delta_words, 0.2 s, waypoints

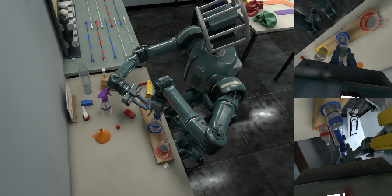R 38 906 681, 82 35 -46, 53 -13 84, 18. L 101 902 642, -1 100 0, -53 0 -85, 20. Base. Camera 1087, 3 78 63, 100 -4 0

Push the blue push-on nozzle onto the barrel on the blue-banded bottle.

R right 15 down 3 near 9 ccw 1 close 18 L left 9 away 5 tipaway 1 tipleft 1 close 20
